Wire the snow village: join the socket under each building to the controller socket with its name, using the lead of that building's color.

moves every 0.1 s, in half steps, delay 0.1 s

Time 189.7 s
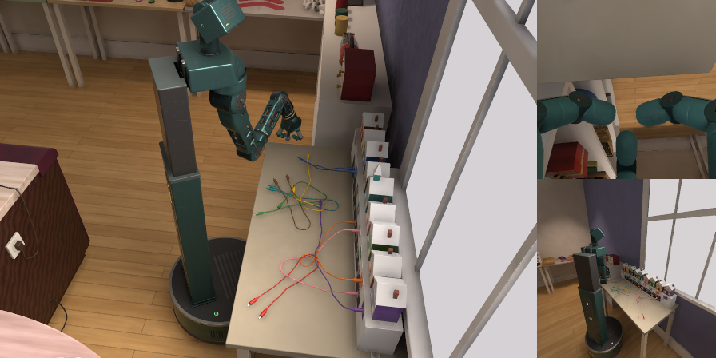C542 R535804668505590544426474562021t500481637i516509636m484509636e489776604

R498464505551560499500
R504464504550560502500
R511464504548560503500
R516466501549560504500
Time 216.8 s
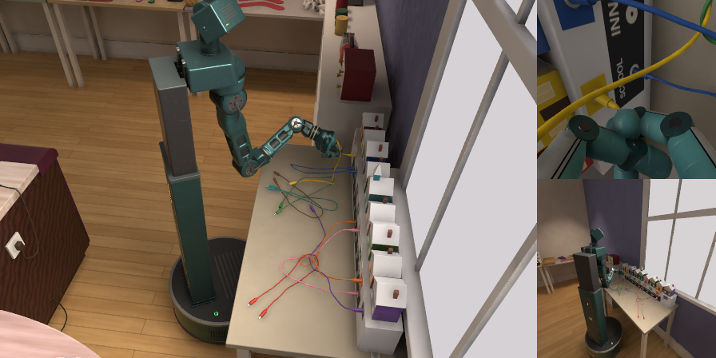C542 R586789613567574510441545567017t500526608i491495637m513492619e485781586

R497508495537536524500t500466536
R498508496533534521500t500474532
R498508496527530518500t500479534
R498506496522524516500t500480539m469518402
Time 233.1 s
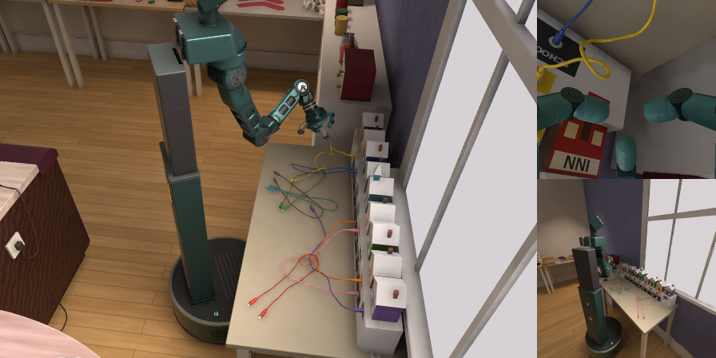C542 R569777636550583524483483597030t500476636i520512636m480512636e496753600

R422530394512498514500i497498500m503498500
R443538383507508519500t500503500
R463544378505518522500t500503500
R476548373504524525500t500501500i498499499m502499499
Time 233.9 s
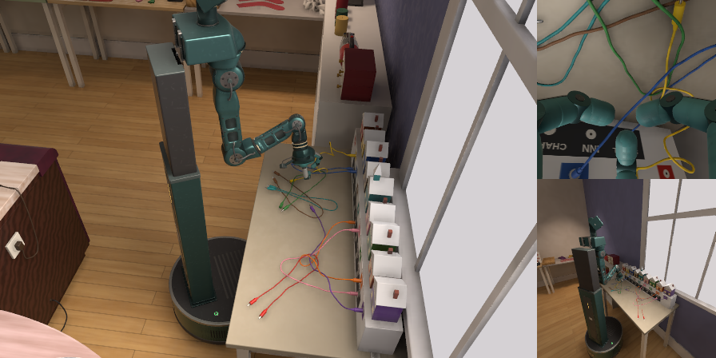C542 R552796585528592527515468593018t500481635i514508635m486508635e477759578

R521568377519538537500t500500501i502501501m498501501
R525568382523536540500
R528558401523528542500
R524546427522520543500
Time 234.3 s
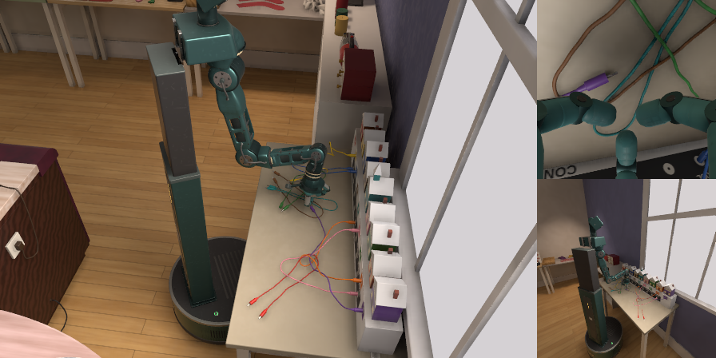C542 R555809564513593536543462582020t500481636i516509636m484509636e489758574

R517528458517510543500
R510514479514504540500
R505506493512502537500
R504504496512502532500
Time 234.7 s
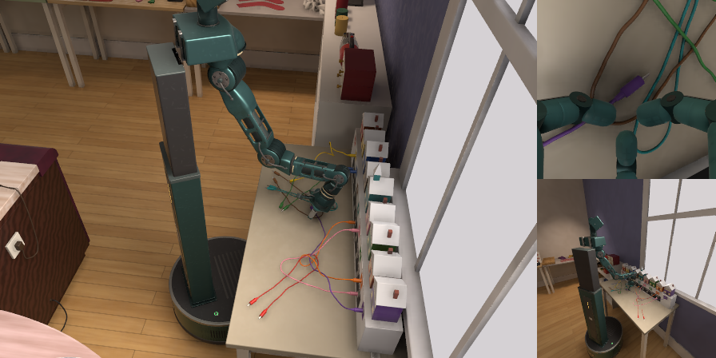C542 R558814556489587548559467574021t500481636i516509636m484509636e511749564

R503502496507502523500
hold
R497502499
hold
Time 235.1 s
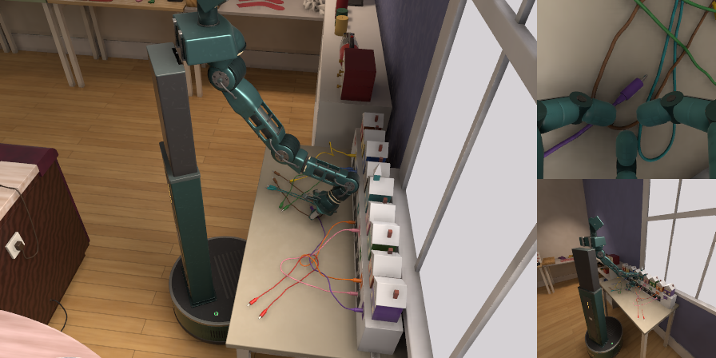C542 R558814555478583552564472572021t500481636i516509636m484509636e523740559

hold
hold
R496506511500490500500
R490514521500480500500
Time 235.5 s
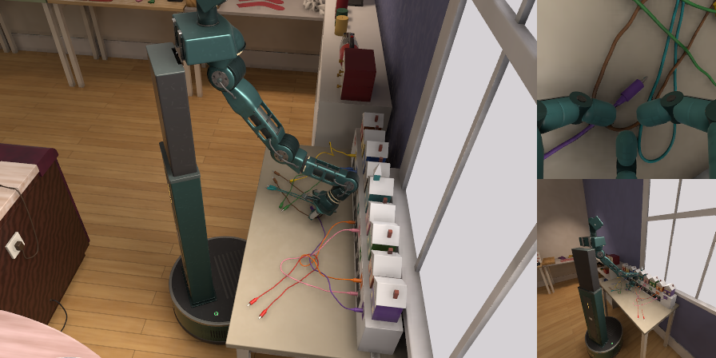C542 R558814555478583551564472572021t500481636i516509636m484509636e523740559

R487522527500474500500
R489526526500476500500
R492524520500486500500
R496520509
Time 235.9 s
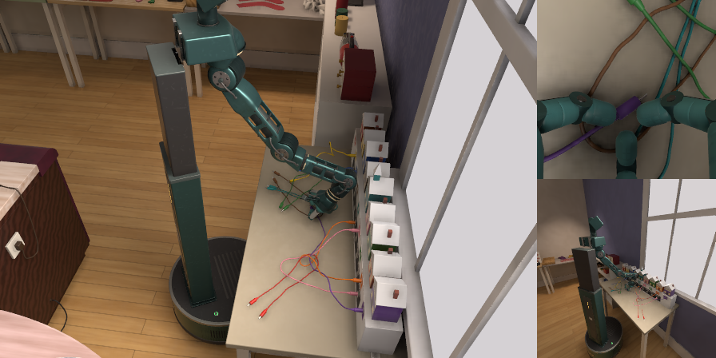C542 R555819560470583547551472582021t500481636i516509636m484509636e523742563

R499518503
R500514500
R500508500
R500504500500500500500
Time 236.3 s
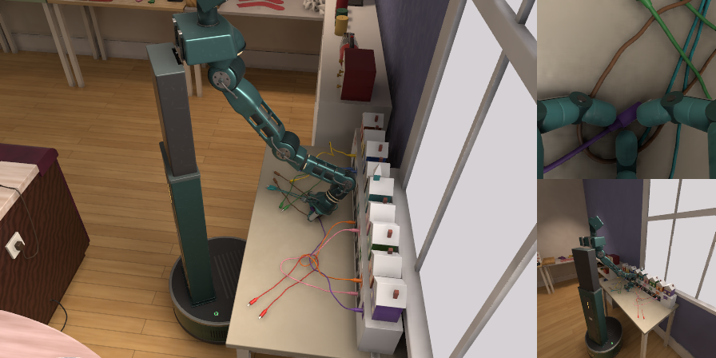C542 R555822561470583547550472582020t500481636i516509636m484509636e524740564

hold
hold
R500504500500504500500t500503500i498499500m501499501
R500506500500508500500t500505501i496498501m503498501
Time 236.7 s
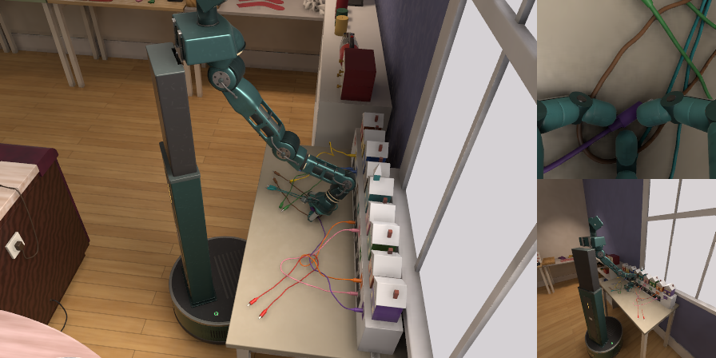C542 R555822561470583547550472582020t500481636i516509636m485509636e524740563

R499508498501508502500t500505500m503498501
R499508498t500504500i496498500m504498500
Rt500504500i495497500m504498500
Rt500504500m504498500
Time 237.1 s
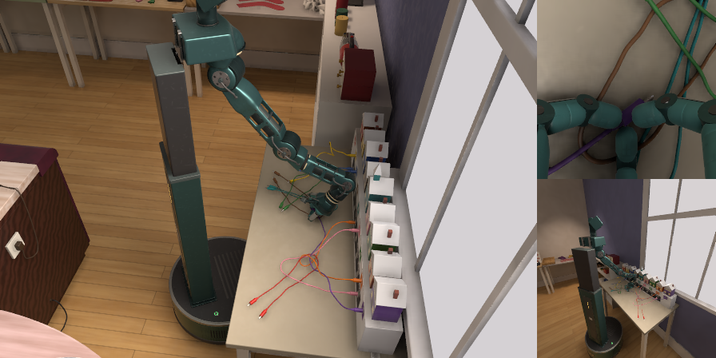C542 R556822561472583549553471580011t500487636i512507637m488507636e525740563

Rt500502500i498499500
R493504499t500503498i496498497m503498498
R494498501t500504497i495497496m505497496
R494490501i495497497m506497496
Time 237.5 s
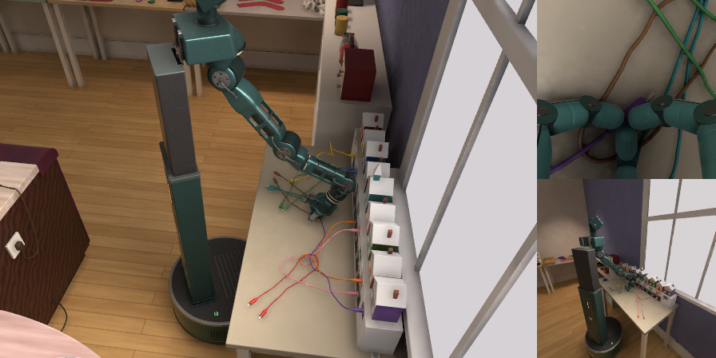C542 R556822561472583549553471580006t500488637i508505635m489506636e524740563

R496478500t500504497i496498498
R497468499t500505497i497498498m506496496
R498476501i497498499
Rm506496496
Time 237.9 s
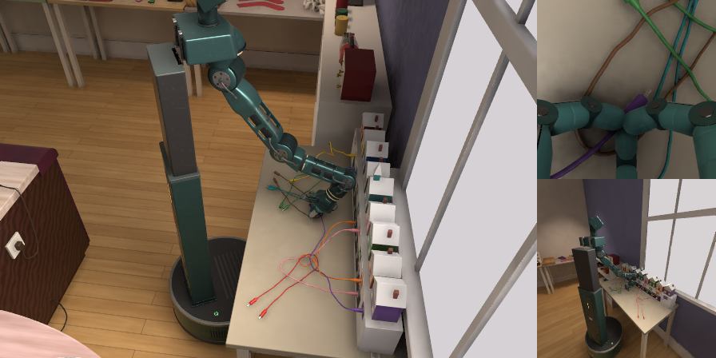C542 R555817561472583549553472580002t500489636i505503633m490506636e522742563

hold
R500500500t500505497
R500498500503504501500t500506496i496498497m508495494
R499496507513518503500t500507495i495497496m509495493
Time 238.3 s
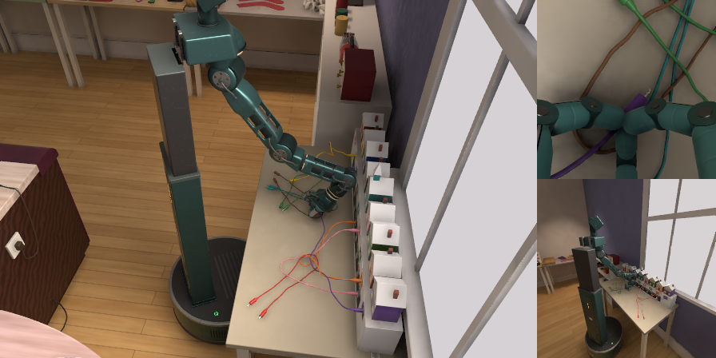C542 R555817561471582549554472579002t500489637i505503634m490506637e521743564

R498494514525536505500i494497496m510494493
R498490519536552509500t500508495
R498490519540560509500
R498490519541566511500
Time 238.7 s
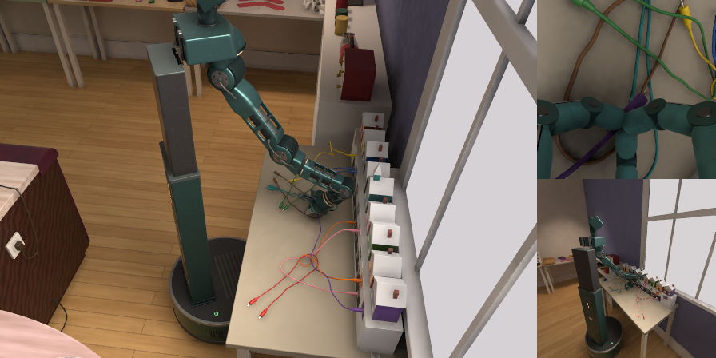C542 R555815565484570569574462555002t500490637i505503634m490506637e522741558

R499490516540568509500
R499492512540566509500
R500494509540566509500
R503494505533564508500
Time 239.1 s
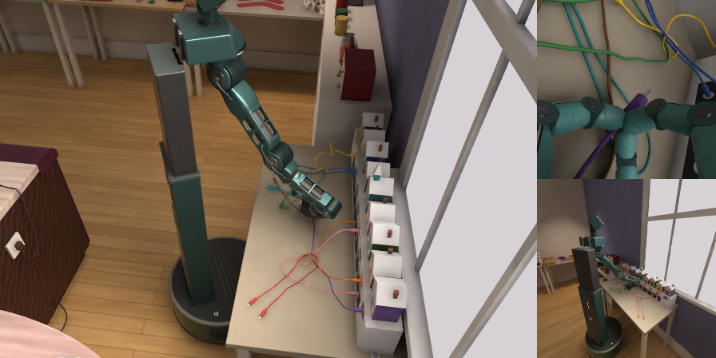C542 R557813568523545586591459497001t500490637i505503634m490506637e514742548

R504496503524558503500
R501496502504540496500t500509494i493496495m511494492
R499498503487526487500t500508494m510494492
R499498503478522487500
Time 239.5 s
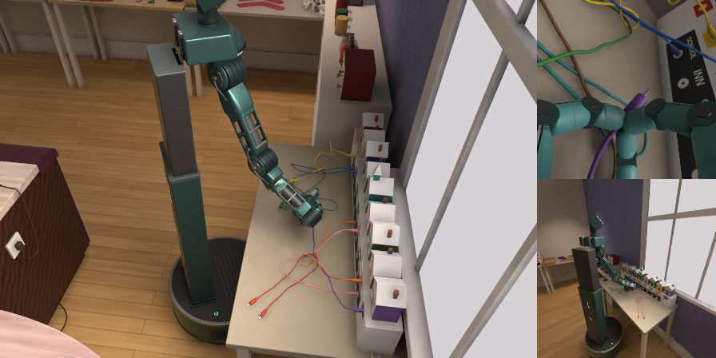C542 R558812568549539578585458467001t500490637i505503634m490506637e499752555

R501498502479530495500t500509494m512493491
R504496498484544504500t500510493i491495494m513493490
R506496495493562508500t500511492i490494492m514492488
R505492493497574513500
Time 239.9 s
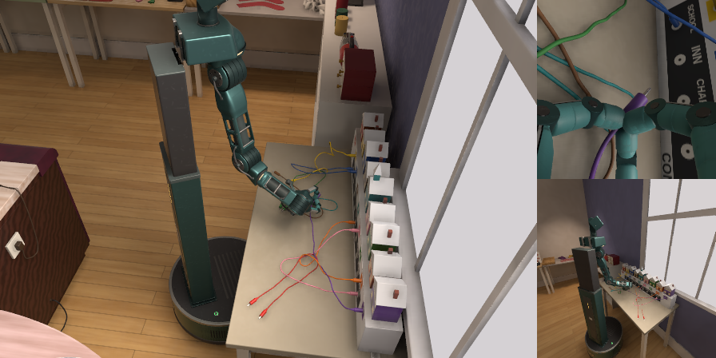C542 R559812568566547559575454453001t500490637i505503634m491505637e487757564

R502488490499578512500
R484474481500578509500
R460452464501578506500
R442434444500572504500
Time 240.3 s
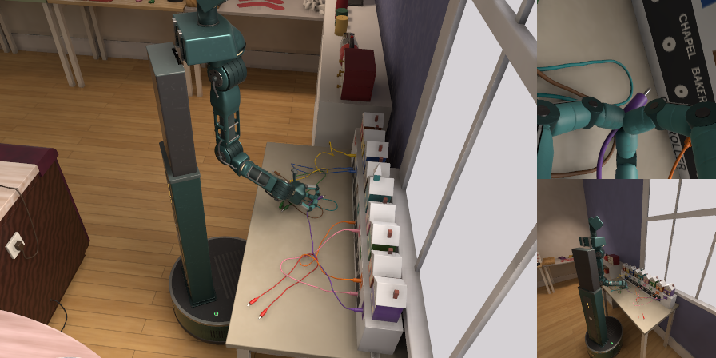C542 R558808564583553517544458420001t500490637i505503634m490505637e470759579

R441430427499562503500
R449438413499550503500
R459450402500538504500
R470464392501526506500
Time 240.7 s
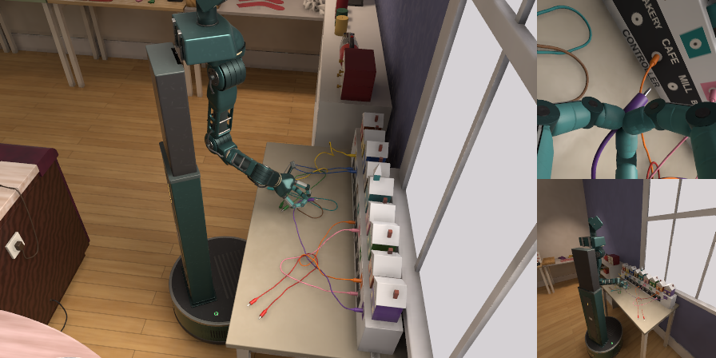C542 R545794545580556481507459409001t500490637i504503634m490505637e460757592

R482478381501516506500
R493488376503510505500
R501492374503506505500
R513498379501502506500t500510493i492495494m513493490
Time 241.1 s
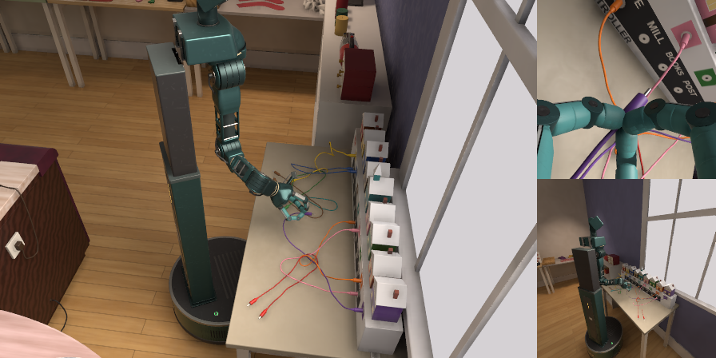C542 R543790520576560475501461408001t500490637i504503634m490505637e472759578

R528504383500500509500t500509494i494496496m511494492
R547516393502494513500
R565532407503488514500t500510493i492496494m512493490
R580546433504482516500t500511492i491495493m513492489
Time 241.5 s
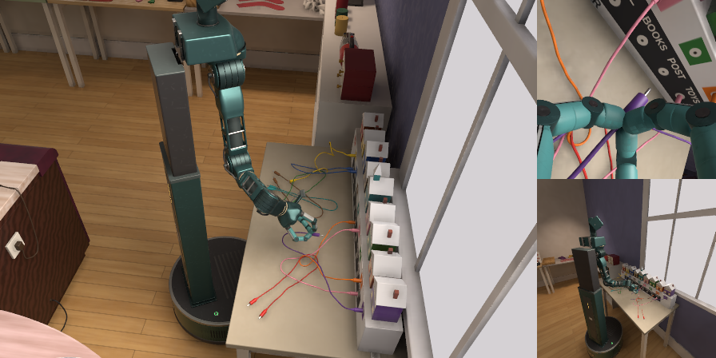C542 R549793501573564478506462408001t500490638i505503635m491505638e480757560

R590556457504482516500t500512491i490494491m515492487
R588560483503484514500
R578558503501486511500
R560550517502490508500
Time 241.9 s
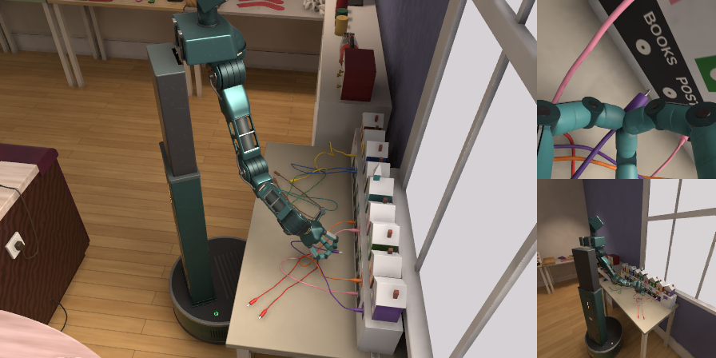C542 R569806493568572489522466409001t500490638i505503634m491505638e498745538

R545540522501494506500
R528528520500496504500
Rt500510492i492495493m513493489
R502502504t500509494i493496495m511494491
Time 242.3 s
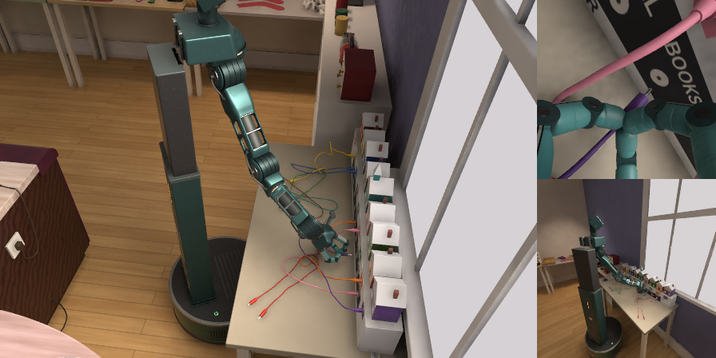C542 R575812496566574492526467409001t500490638i505503634m491505638e504741535

hold
hold
hold
R511500499501502502500
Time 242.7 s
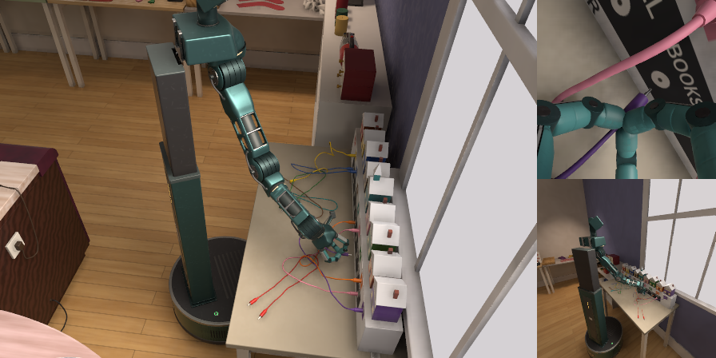C542 R575811497566574492526467409001t500490638i505503635m491505638e504741535

R521498498501504502500
R521498498501504502500
R514502497
R510504497
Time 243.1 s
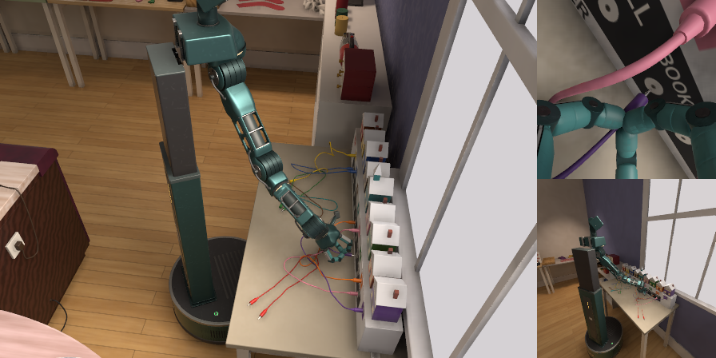C542 R579811496565575491525468409001t500490638i505503635m491505638e506739534

R507502496
R507500496
R508500498
R509498500
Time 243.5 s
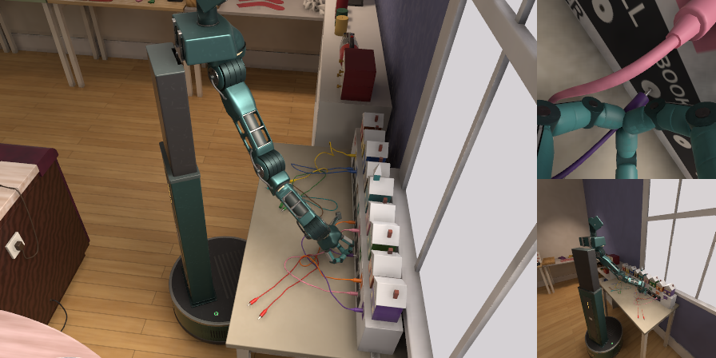C542 R580812496565575491525468409001t500490638i505503635m491505638e508737532

R509498500t500510493
Rt500511492i491495493m513493489
R504500500i490494492m514492488
Rt500512491
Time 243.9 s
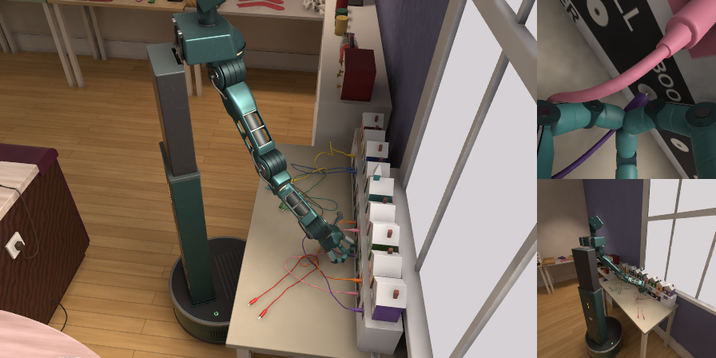C542 R581812496565575491525468409001t500490638i505503635m491505638e510736531

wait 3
Rt500510492i491495493m513493489
Rt500509493i493496495m511494491
hold
hold
R504500500498500492500t500510493i492495494m513493490
R508500498496498484500t500512491i490494492m514492488
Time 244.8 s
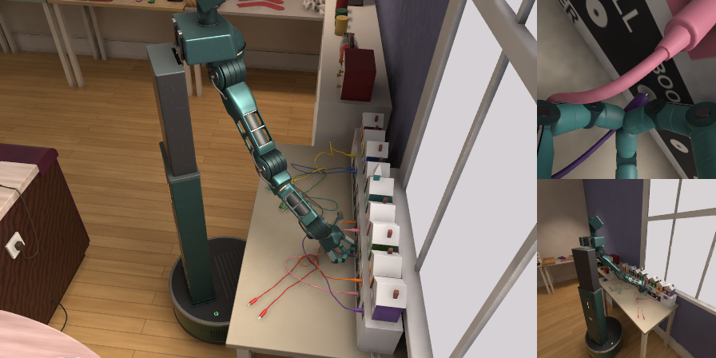C542 R581812496565575491525467409001t500490638i505503635m491505638e510736531

R513498498495496478500t500513490i489493490m516491486
R516496496496496479500t500514489i487493488m517490484
R522496495497498486500t500515488i486492487m519489483
R529492494t500516487i485491486m520489481
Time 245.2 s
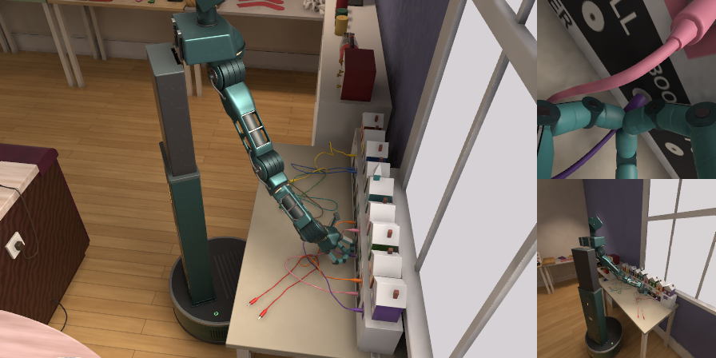C542 R583812495575566491522463410001t500490638i504503634m490506638e508736531

R533490494
R539488494498500496500
R541488493
R539490493e534452474
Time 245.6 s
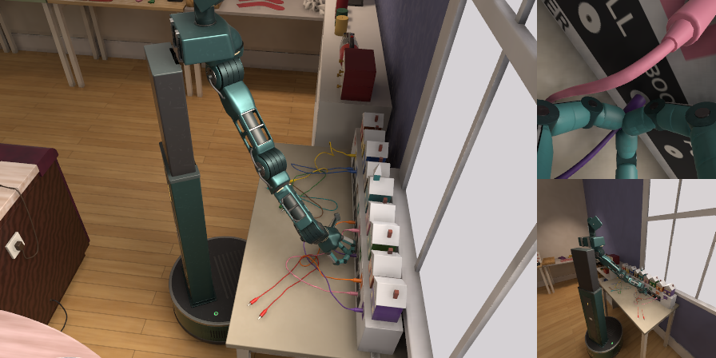C542 R583812495575566492522464409001t500489637i504502633m490506637e511732528

R529494494e504500503
R514496497
R502498499
R498500501
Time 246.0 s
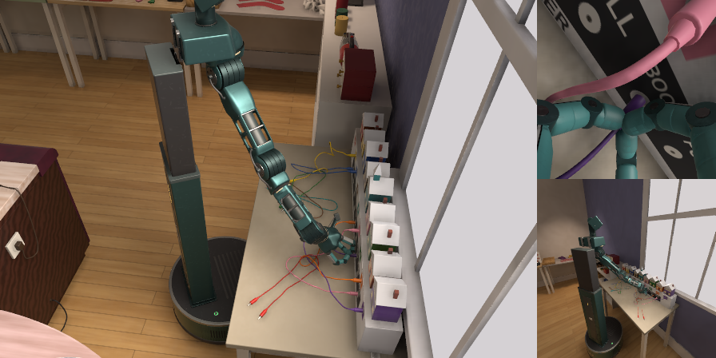C542 R583812495575565491522462410001t500489637i504502633m490506637e510734529

hold
hold
hold
R500500500t500515488i487492488m518489483
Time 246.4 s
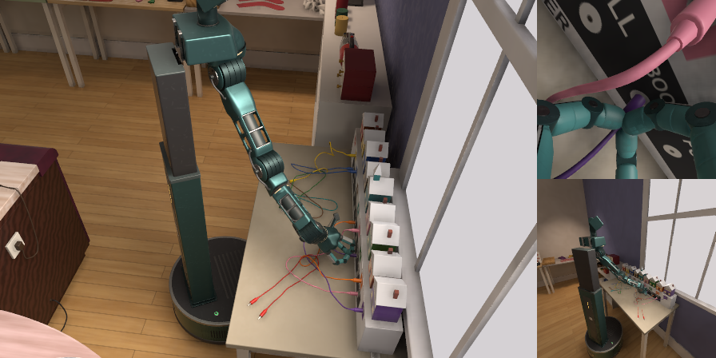C542 R583812496576564491521462410001t500490637i504502634m490506638e507737531

Rt500506493i496497495m510494490
R498500501t500496498i507504501m498501497
R496498502t500492499i512507503m493504499
R495494503t500491501m492504500
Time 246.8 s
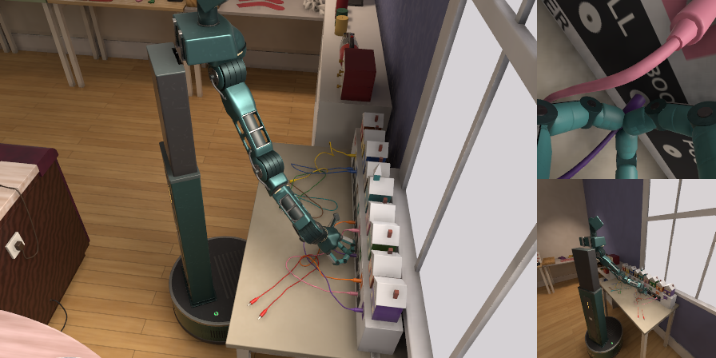C542 R583812495576564491521462410004t500488635i506504633m490506636e507737531

R494488501t500492501
R489478501t500495501m498501501
R482470500497500499500t500499500
R469468496480494492500t500502500
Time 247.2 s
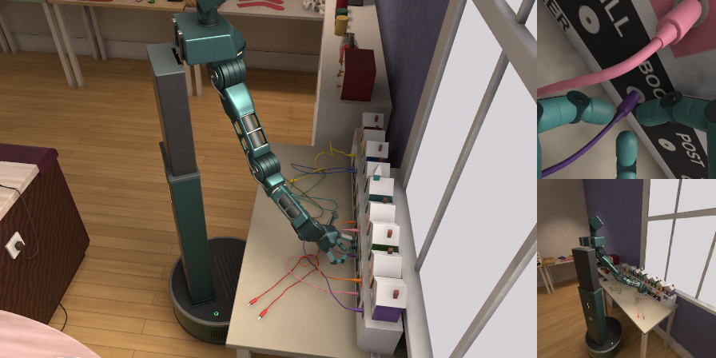C542 R581808496576564491521462410023t500479637i516509637m483510637e505740534

R455470491461486484500
R438468493444476482500
R428462494435470486500
R419460499431466492500
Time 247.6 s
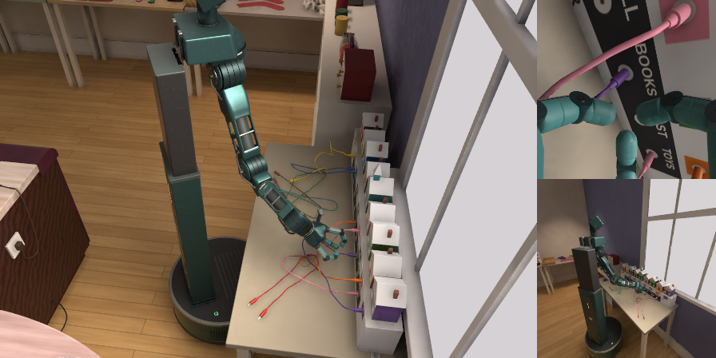C542 R571801494583553483526435428021t500481637i516509637m484509637e494750544

R417462504430464499500
R412464516431462506500
R414466525436464510500
R443478520460476509500
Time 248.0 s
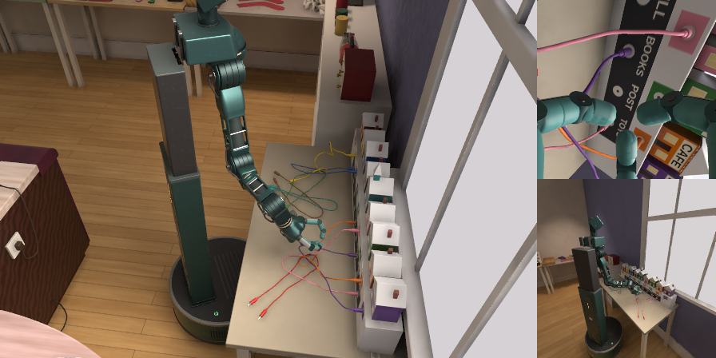C542 R551793497588545482542411481021t500481637i516509637m484509637e479758563

R479490508484490504500
hold
R504502498
hold
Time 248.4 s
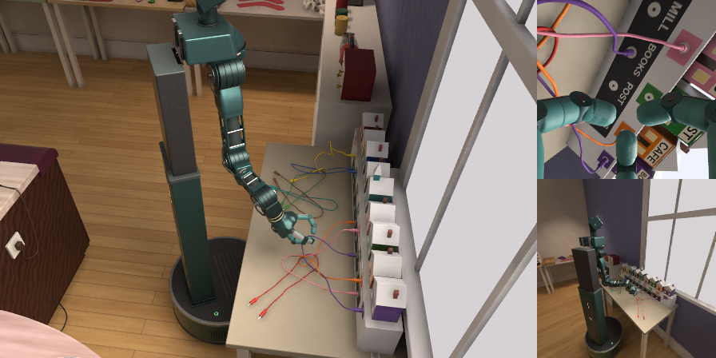C542 R549792498588545483544411489021t500481637i516509637m484509637e478758565

hold
R465488524476484510500
R435480549454464521500
R430482565447452529500
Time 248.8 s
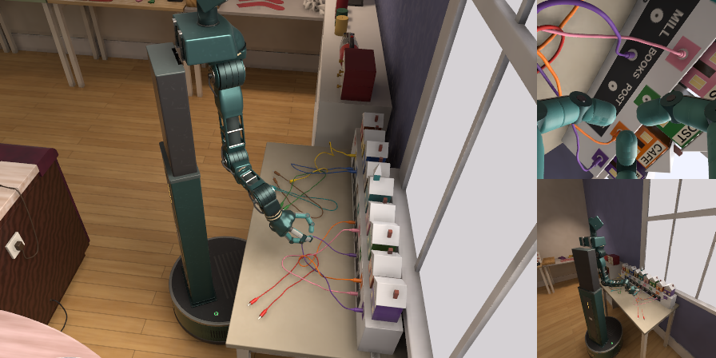C542 R544790501587547485548412502021t500481637i516509637m484509637e477759567

R448490566454446532500
R465498572459442534500
R476502577464440536500
R483504581468436534500
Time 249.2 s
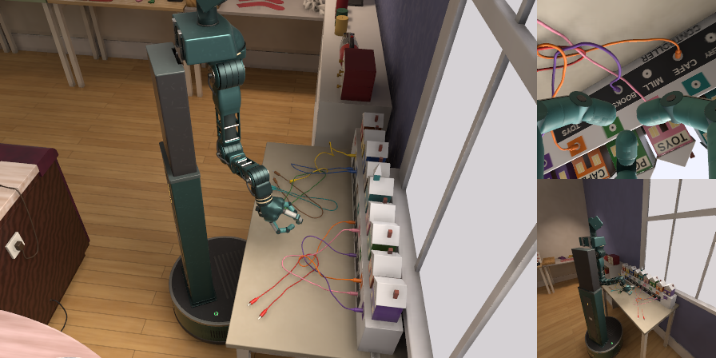C542 R534789515577564499556433548021t500481637i516509637m484509637e471759579

R487504581472434532500
R492504578473432531500
R499506574475432531500
R507508566476432528500
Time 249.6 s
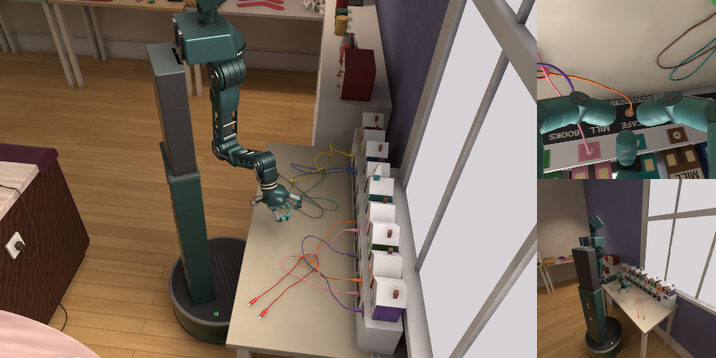C542 R531790532556581516538458582021t500481637i516509637m484509637e466759585

R510510560476432528500
R510512555478430527500
R512514555479430529500
R512520555480430531500
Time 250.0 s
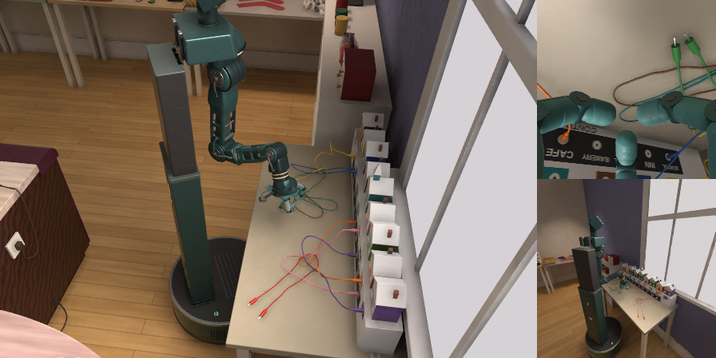C542 R532793544529593522499477597021t500481637i516509637m484509637e463759583

R512524555480432531500
R511526553480432531500
R510528551480432531500
R509530549479434533500
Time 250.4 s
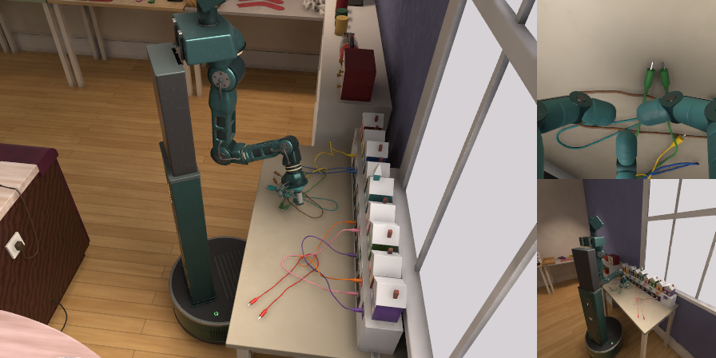C542 R533799556494599511451488587021t500481637i516509637m484509637e466759578

R511530548479434533500
R510532546478436536500
R509532545478438536500
R506530539479446533500
